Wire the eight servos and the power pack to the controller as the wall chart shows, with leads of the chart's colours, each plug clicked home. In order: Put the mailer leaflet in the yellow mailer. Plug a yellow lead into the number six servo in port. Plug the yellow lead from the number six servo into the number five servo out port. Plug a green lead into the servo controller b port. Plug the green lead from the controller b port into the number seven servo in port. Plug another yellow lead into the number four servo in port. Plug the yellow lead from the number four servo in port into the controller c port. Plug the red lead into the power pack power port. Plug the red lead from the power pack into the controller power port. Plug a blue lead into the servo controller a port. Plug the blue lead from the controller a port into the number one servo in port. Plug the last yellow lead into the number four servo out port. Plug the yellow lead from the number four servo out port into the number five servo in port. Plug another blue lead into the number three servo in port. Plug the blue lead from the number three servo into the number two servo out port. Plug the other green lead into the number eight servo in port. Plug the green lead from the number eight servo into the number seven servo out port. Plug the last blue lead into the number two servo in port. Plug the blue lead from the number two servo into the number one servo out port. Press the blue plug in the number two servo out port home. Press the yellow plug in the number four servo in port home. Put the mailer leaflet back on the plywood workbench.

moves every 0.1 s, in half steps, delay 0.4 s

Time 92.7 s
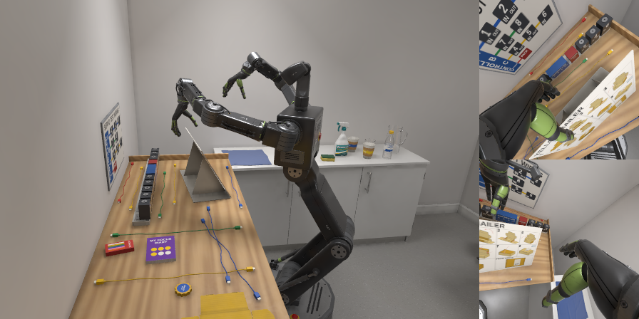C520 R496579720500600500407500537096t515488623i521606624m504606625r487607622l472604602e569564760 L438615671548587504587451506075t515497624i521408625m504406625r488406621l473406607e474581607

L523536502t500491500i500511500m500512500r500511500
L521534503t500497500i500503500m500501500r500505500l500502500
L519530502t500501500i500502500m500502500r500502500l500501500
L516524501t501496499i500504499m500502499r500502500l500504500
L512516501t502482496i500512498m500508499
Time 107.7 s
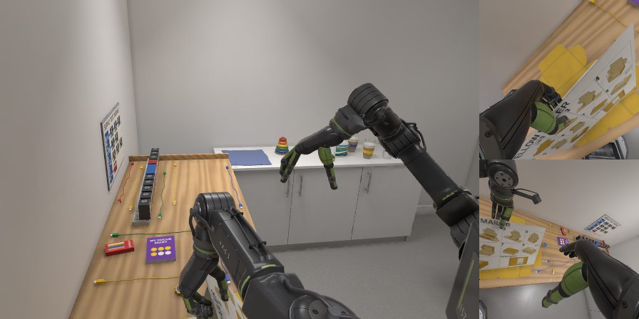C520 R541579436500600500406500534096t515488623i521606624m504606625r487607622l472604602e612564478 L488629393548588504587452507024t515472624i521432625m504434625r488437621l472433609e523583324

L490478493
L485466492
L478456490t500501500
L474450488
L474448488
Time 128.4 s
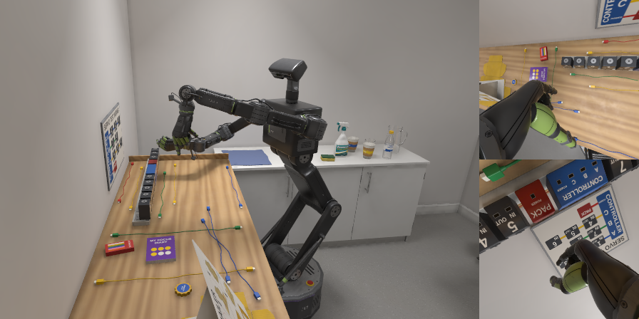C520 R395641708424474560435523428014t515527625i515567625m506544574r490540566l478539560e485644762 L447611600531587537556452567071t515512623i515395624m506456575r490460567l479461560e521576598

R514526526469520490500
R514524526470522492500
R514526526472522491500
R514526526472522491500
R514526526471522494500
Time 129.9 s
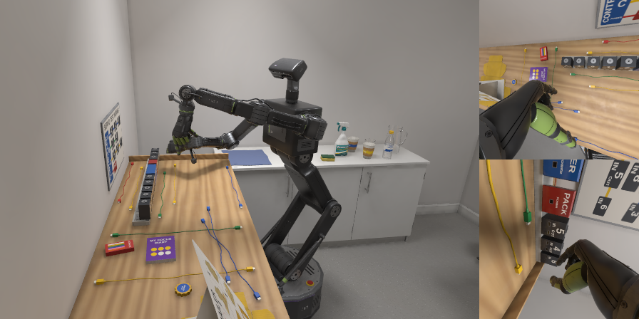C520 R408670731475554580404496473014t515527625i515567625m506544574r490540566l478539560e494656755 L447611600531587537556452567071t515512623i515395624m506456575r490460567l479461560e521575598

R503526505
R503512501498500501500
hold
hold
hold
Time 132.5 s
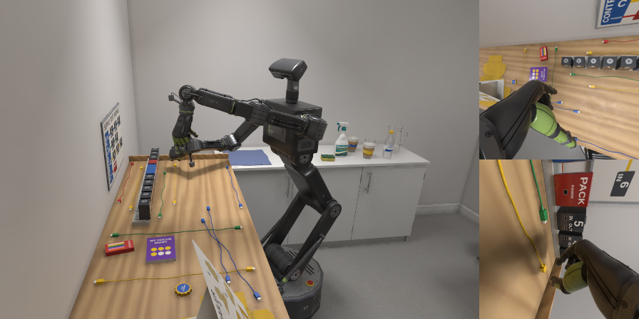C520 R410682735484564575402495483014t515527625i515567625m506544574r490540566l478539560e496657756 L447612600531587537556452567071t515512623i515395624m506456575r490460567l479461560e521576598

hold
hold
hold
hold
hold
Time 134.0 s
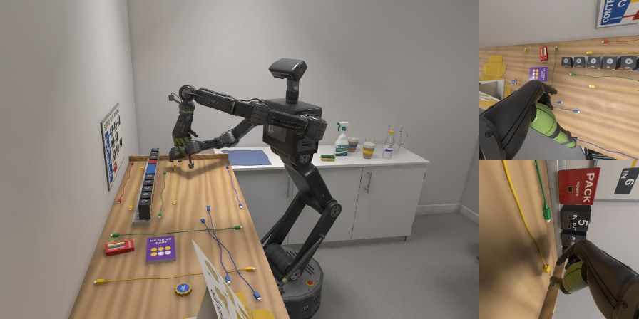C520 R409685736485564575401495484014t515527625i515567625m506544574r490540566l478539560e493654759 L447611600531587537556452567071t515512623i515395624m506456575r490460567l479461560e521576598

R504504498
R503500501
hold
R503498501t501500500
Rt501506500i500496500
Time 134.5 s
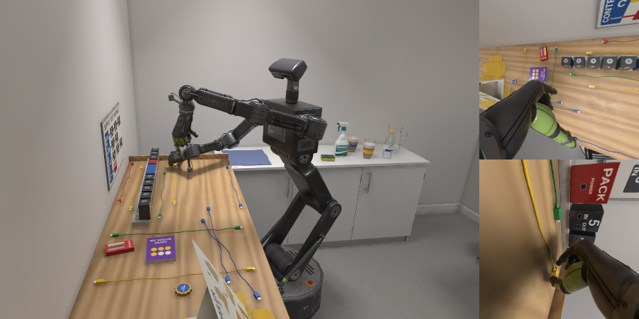C520 R408690736486564575401495486014t515527625i515567625m506544574r490540566l478539560e494655758 L447611600531587537556452567071t515512623i515395624m506456575r490460567l479461560e521576598

hold
R502498499t501506500i500496500
Rt501506500i500496500
Rt501505500i500496500
Rt501506500i500496500
Rt501502499i500499500
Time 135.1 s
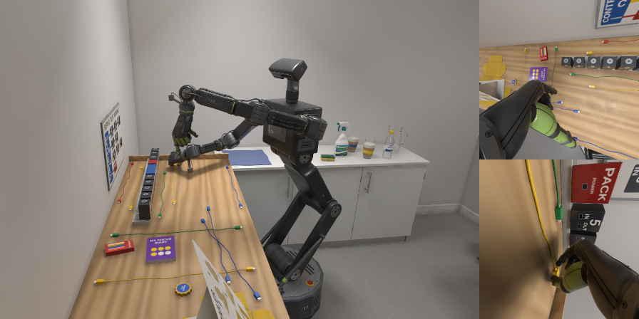C520 R408691736486564575401495486009t514530625i515564625m506544574r490540566l478539560e494655758 L447611600531587537556452567071t515512623i515395624m506456575r490460567l479461560e521576598

Rt502511496i501491497m500500499r500500499l501500499
Rt503519493i503482493m500500497r500500497l501500497
Rt502515495i502486495
Rt502511497i502490497m500500497r500500497l501500497
Rm500500497r500500497l501500497
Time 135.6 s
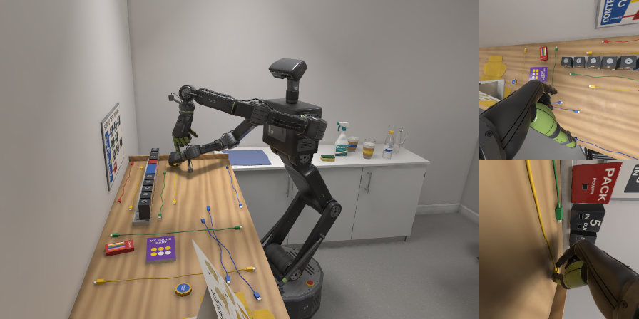C520 R408691736486564575401495486003t514535625i515561626m506544574r490540566l478539560e494655758 L447611600531587537556452567071t515512623i515395624m506456575r490460567l479461560e521576598

Rm500500497
Rm500500497r500500497l500500498
Ri501489496m500500497r500500497l500500498
R502496499
R504486498m500500497r500501497l500501498
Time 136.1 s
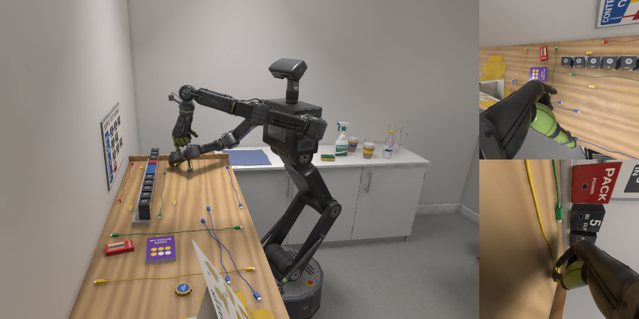C520 R408691736486564575401495486001t514536624i516560625m507544569r490540561l479539555e494655758 L447611600531587537556452567071t515512623i515395624m506456575r490460567l479461560e521576598

R503472497500498500500
R500448496501494502500m500500497
R494430496503490501500m500501498r499501499l500501499
R482418499503484503500
R471416505506478504500
R460422510508472507500m500500499r500502499l500501499e484458536
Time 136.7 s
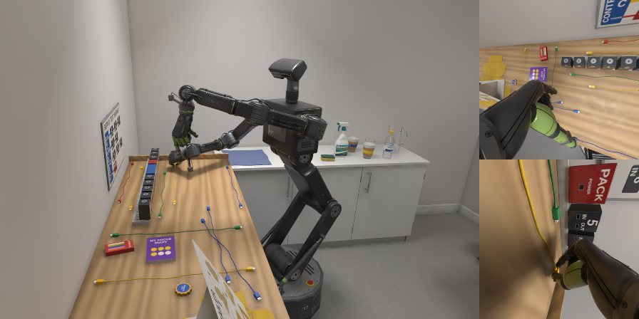C520 R408688736485564575401495485001t514536624i516560625m507544565r490541557l479540552e494655758 L447611600531587537556452567071t515512623i515395624m506456575r490460567l479461560e521576598

R457430511509466509500
R464444512507464510500t501513495i502487495
R475458512505464511500t502516494i503485494
R490478507506464508500t502519493i503482493
R503492503506462508500t503521492i504480492
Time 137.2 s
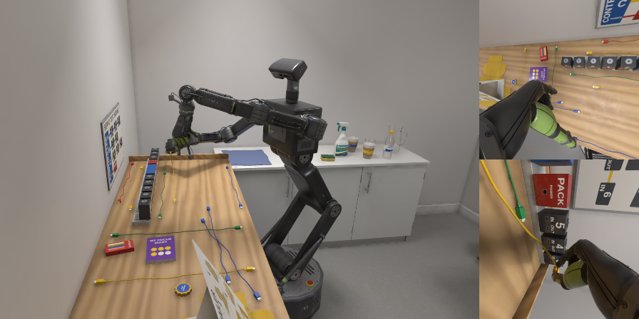C520 R400667737467559574407492465002t514536624i516560625m507545563r490542556l478542551e490644768 L447612600531587537556452567071t515512623i515395624m506456575r490460567l479461560e521576598

R512504501503462507500t503519493i503482493
R515510500502462508500t502511497i501490497
R516518492503462505500t502510497
R517524490502462504500
R516526488501462502500
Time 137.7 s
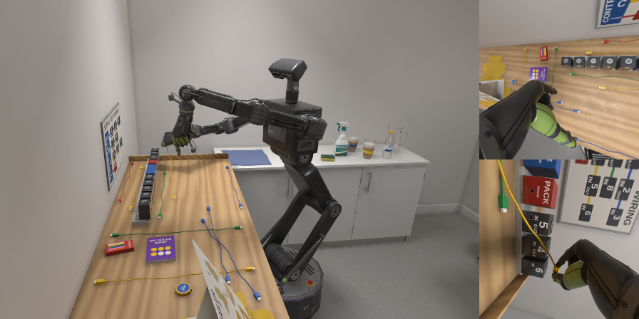C520 R394659739439551561425487435001t514536624i518559625m507545562r490543556l478542551e495634782 L447611600531587537556452567071t515512623i515395624m506456575r490460567l479461560e521576598

R515526489500462500500
R510522493500462500500
R507518497499462498500
R503512505501462497500t503512496i502488496
R499510512502462495500t503510497i502489497
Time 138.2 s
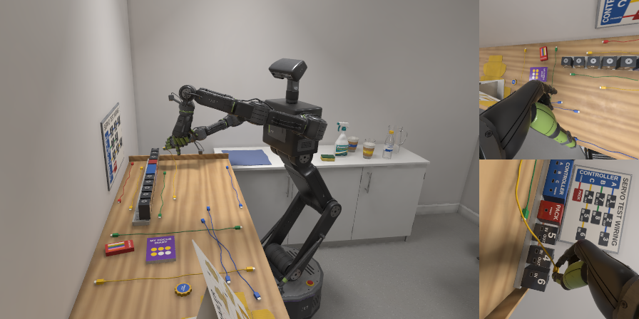C520 R397665736420547537452486413002t514536624i516560625m507545562r490543556l478542551e502626791 L447611600531587537556452567071t515512623i515395624m506456575r490460567l479461560e521576598

R497508521506462493500t503512496i502488496
R497504528506464493500t502510496i501489496
R503496534508466490500t502513496i502487495
R507490539509466487500t501511496i501489496
R509486542511468486500t502512496
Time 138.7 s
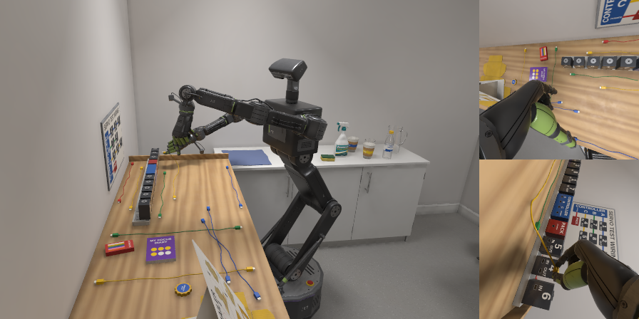C520 R397670735413549510481488403002t514536624i516560625m507545562r490543556l478542551e502621793 L447611600531587537556452567071t515512623i515395624m506456575r490460567l479461560e521576598

R510490540513472485500t501511497i501490497
R504500531512478488500t502513496i502487496
R498514521508484490500t502512496i502488496
R494520507504492494500t502510497i502489496
R494518501
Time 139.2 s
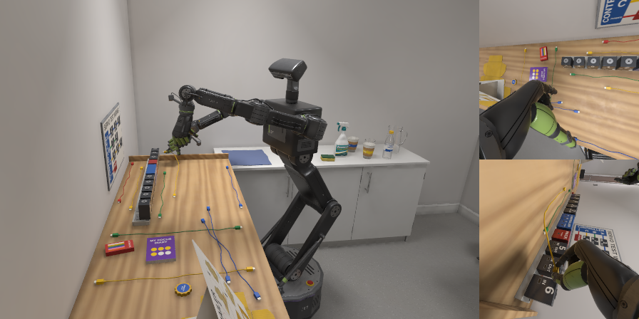C520 R398670745420558486515497401002t515536624i516560625m507545562r490543556l478542551e498611793 L447611600531587537556452567071t515512623i515395624m506456575r490460567l479461560e521576598

R497510499502500499500t501511497
hold
hold
R504496498
R504496498
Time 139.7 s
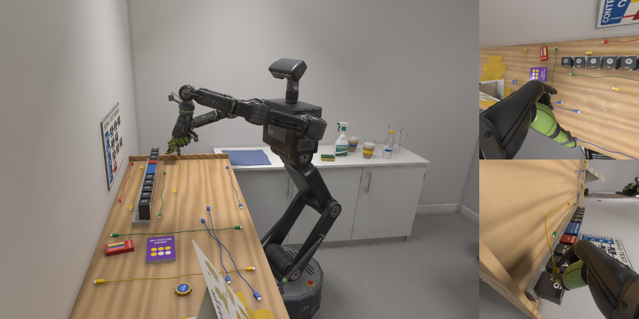C520 R396674748426564482525501403002t515536624i516560625m507545562r490543556l478542551e494616789 L447612600531587537556452567071t515512623i515395624m506456575r490460567l479461560e521576598

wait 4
R502498499
R501502497
R499508498
R497514497
R494516496
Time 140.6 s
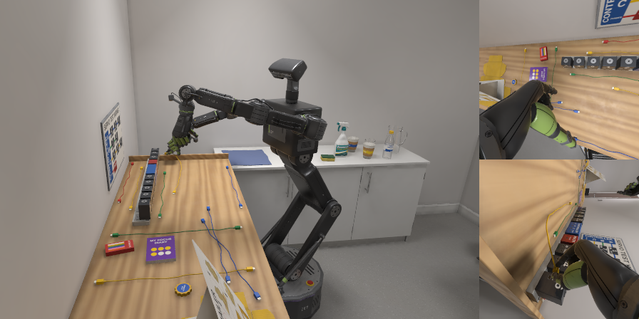C520 R396674748426564482525501403002t514535624i516559625m507545562r490543556l478542551e494616789 L447611600531587537556452567071t515512623i515395624m506456575r490460567l479461560e521576598

R492516497
R490510498
R492506497
R492502497
R492498497
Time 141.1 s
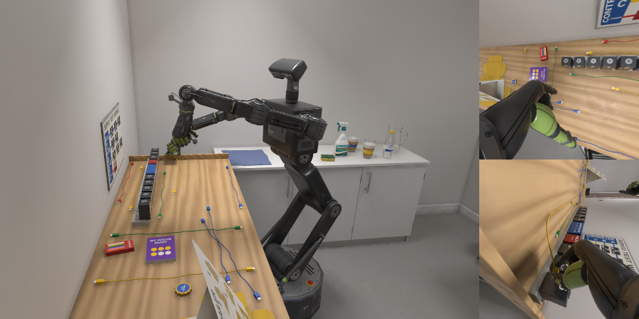C520 R395678748426565482525501403002t514535624i516559625m507545562r490543556l478542551e492620787 L447611600531587537556452567071t515512623i515395624m506456575r490460567l479461560e521576598

R495496498
R499498498
hold
hold
hold
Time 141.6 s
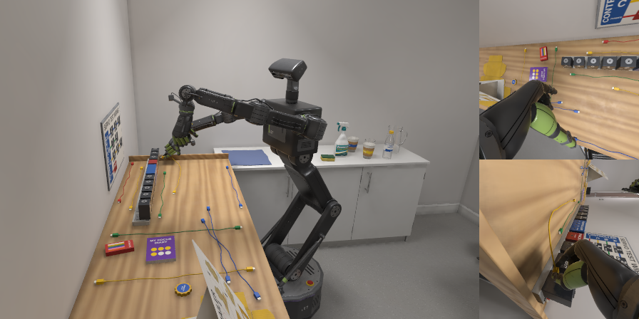C520 R392680747426564482525501403002t514535624i516559625m507545562r490543556l478542551e490622784 L447611600531587537556452567071t515512623i515395624m506456575r490460567l479461560e521576598

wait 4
R500496500
R497496499
R497496497
R497496497
R493498499
R490498498t502514495i502487495
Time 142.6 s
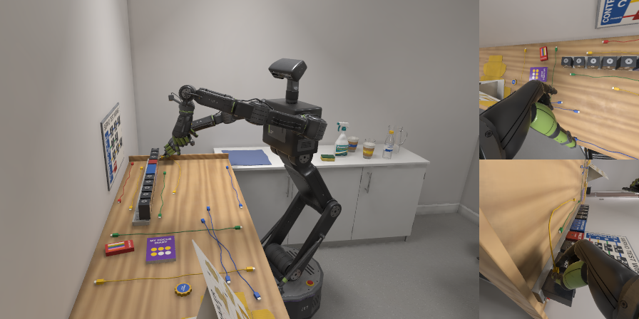C520 R391680747426564482525501403002t514535624i516559625m507545562r490543556l478542551e489623783 L447611600531587537556452567071t515512623i515395624m506456575r490460567l479461560e521576598

R488498499t501516494i502485495
R487498500t501519493i502483494
R485498500t501521492i503481493
R484496499t502523491i504478491
Rt502524490i504477490
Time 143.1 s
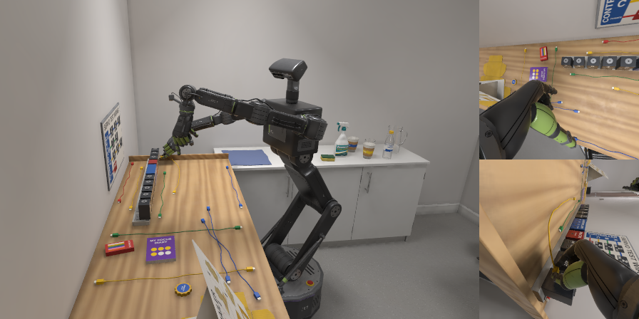C520 R389680747426565482525501403002t515536624i516559625m507545562r490543556l478542551e487624781 L447611601531588537556452567071t515512623i515395624m506456575r490460567l479461560e521576598

hold
R488498499t500523490
hold
hold
hold
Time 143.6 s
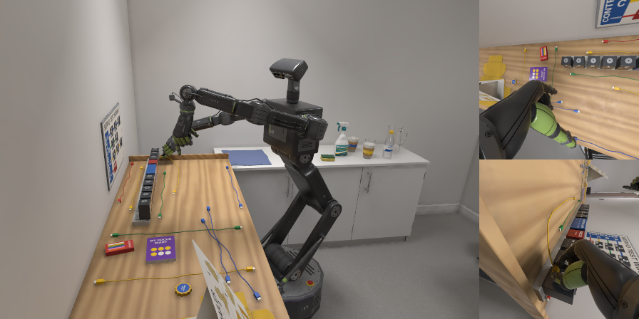C520 R389680747427565481526501403000t516537624i518559625m507545562r490543556l478542551e486624779 L448611601531588537556452567071t515512623i515395624m506456575r490460567l479461560e521576599

R491496495499506503500
R490496493498510501500
R490496493498508501500
R489496494
hold
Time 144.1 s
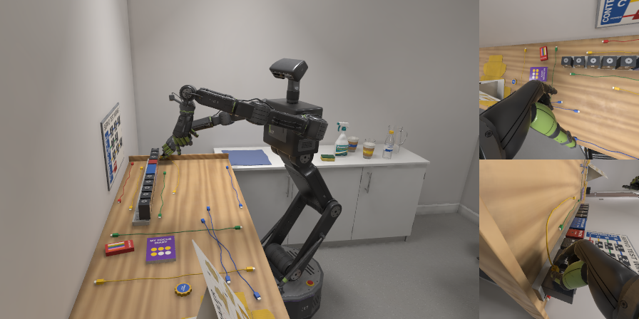C520 R388680747426565481525500403000t517537624i520559625m507545562r490543556l478542551e486624778 L447611601531588537556452567071t515512623i515395624m506456575r490460567l479461560e521576599

Rt501525489
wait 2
R486494493499508503500
R482494491497512503500
R480494490497508503500
R477492489
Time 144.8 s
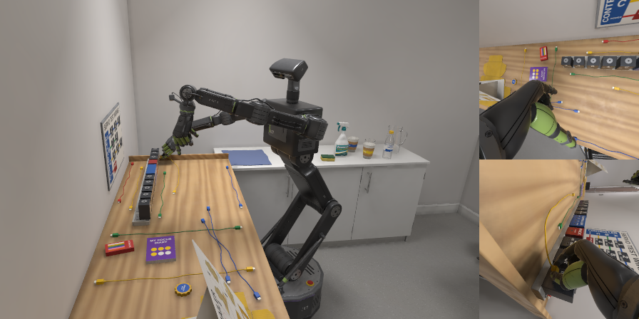C520 R388680747426565483521499402001t518536624i521559625m507545562r490543556l478542551e487624780 L447611601531588537556452567071t515512623i515395624m506456575r490460567l479461560e521576599

R478496490501498502500
R486498493503492503500
R497498497502492504500
R505500497502494504500
R511500499501494502500
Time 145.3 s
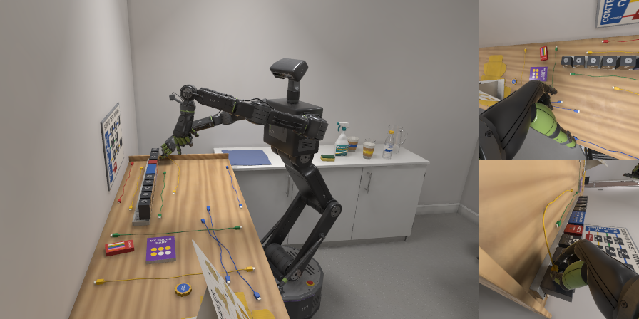C520 R387680746426565486517498401000t520537624i521559625m507545562r490543556l478542551e487624780 L448611601531588537556452567071t515512623i515395624m506456575r490460567l479461560e521576599

R513500499503494501500
hold
hold
R503498497
R498498496500498500500t501523490
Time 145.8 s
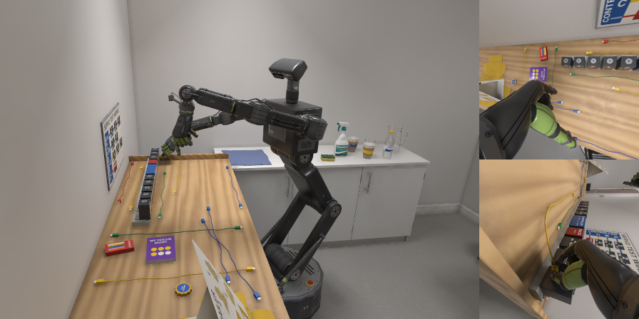C520 R388680746426565482523500403000t518537623i520560625m507545562r490543556l478542551e487624780 L447612600531587537556451567071t515512623i515395624m506456575r490460567l479461560e521576598

hold
hold
hold
Rt500512496i499487495
Rt500499500i500499500
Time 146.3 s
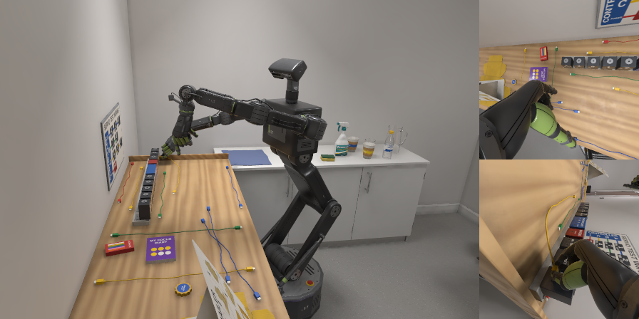C520 R388680746426565482525501403000t518537623i520560625m507545562r490543556l478542551e486624779 L447611600531588537556452567071t515512623i515395624m506456575r490460567l479461560e521576598

Rt500498500i500502500
Rt500498500i501502500
hold
hold
R504492500
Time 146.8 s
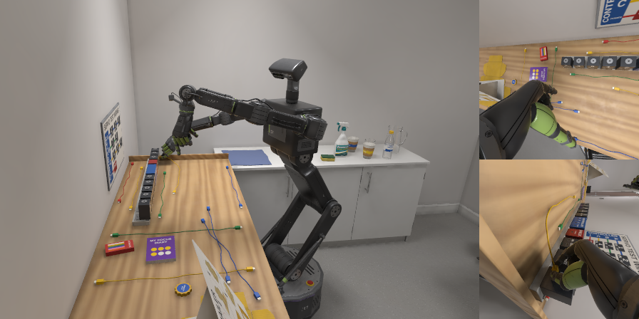C520 R388680746426565482525501403003t518535624i519561626m507545562r490543556l478542551e486624779 L447611600531588537556452567071t515512623i515395624m506456575r490460567l479461560e521576598

R506486499i500498500
R511476499
R518462501
R523450498497502499500
R527444487492504497500t499498500i498501500m500499504r500499504l500498503
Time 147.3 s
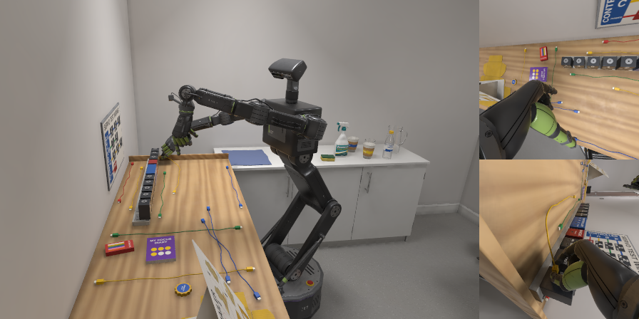C520 R387680746426565482525501403005t518534624i520563626m507545562r490543556l478542551e486624779 L447611600531587537556452567071t515512623i515395624m506456575r490460567l479461560e521576598

R528452470487506495500t498493500i497506500m500499506l500499503
R526470451481510491500m500500506r500498507l501498506
R523488434473514490500t498495501i497504500m500500506l501500504
R523502426469516490500m500500506r500500503l500500503
R521508422468516488500r500500502l500500502
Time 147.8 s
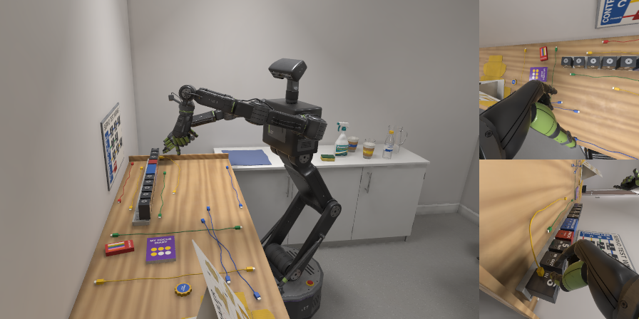C520 R392669745426565481523497403004t518533624i519561626m507544564r490542558l478541552e491617786 L447611600531587537556452567071t515512623i515395624m506456575r490460567l479461560e521576598

R520508420470516487500r500500502
R522506419469518486500
R522502419469520486500m499500501l500500501
R519502418471518485500r500499501
R519500418473518484500
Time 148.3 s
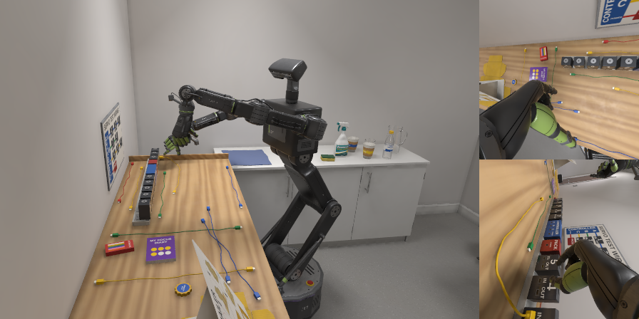C520 R398668724431567473506468405013t515527625i515567626m507544573r490541564l478540558e494619788 L447612600531587537556452567071t515512623i515395624m506456575r490460567l479461560e521576598

R517498422473518484500l501499501
R515494423475520483500
R511490424476520482500
R509488425478520481500
R508488426477520480500
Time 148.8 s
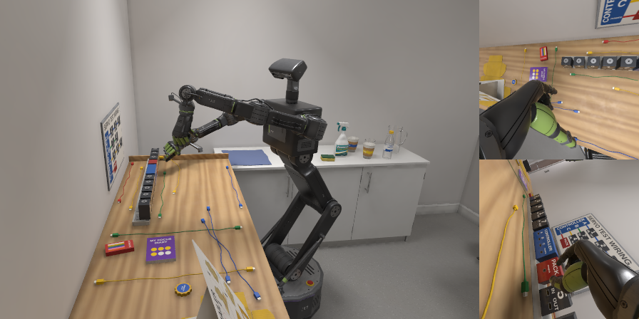C520 R402669704435569467486447416013t515527625i515567626m506544574r490540566l478540559e493625785 L447611600531587537556452567071t515512623i515395624m506456575r490460567l479461560e521576598

R510488427477520480500
R514492434478520481500
R516498440482520480500
R519500445483520477500
R519502447483520477500e491530456
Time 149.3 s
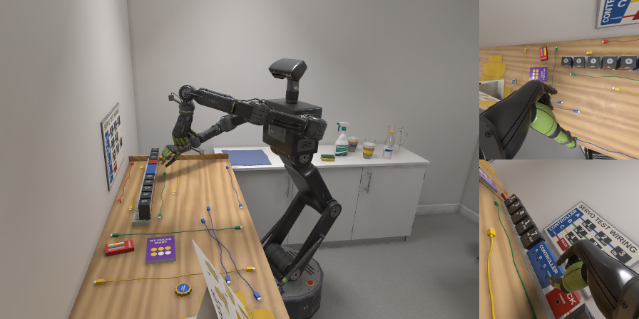C520 R404667682443573463458435437013t515527625i515567626m506544574r490540566l479539560e488635775 L447611600531587537556452567071t515512623i515395624m506456575r490460567l479461560e521576598

R520504449481522478500e496536453
R521502451479522479500
R523504454481520478500
R523504459485520476500
R524504467486518474500
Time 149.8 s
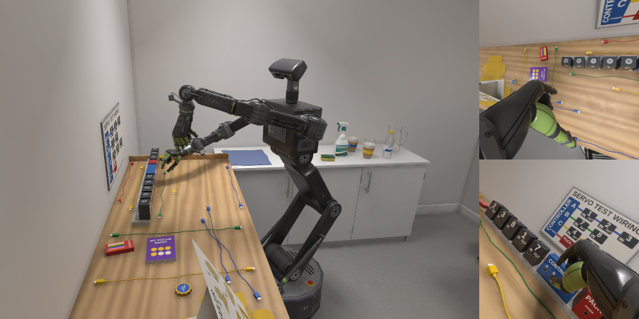C520 R409668667451577459435437458013t515527625i515567626m506544574r490540566l479539560e487644764 L447611600531587537556452567071t515512623i515395624m506456575r490460567l479461560e521576598

R525504473487516473500
R527506477488514470500
R527504478489514467500
R527508478488514468500
R526514479487514473500
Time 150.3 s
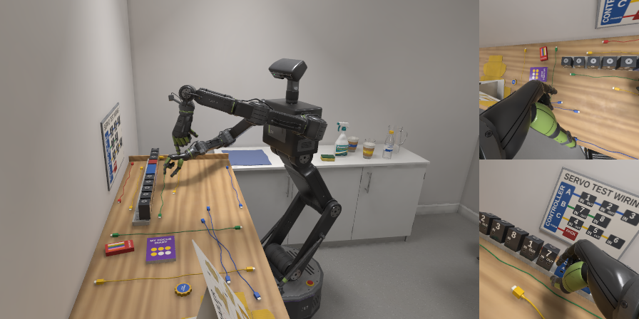C520 R414670657461581455417448479013t515527625i515567626m506544574r490540566l479539560e488651754 L447611600531587537556452567071t515512623i515395624m506456575r490460567l479461560e521576598

R522524481489512476500
R517534483492510482500
R511538490494508487500e508512485
R505532496
R503518497
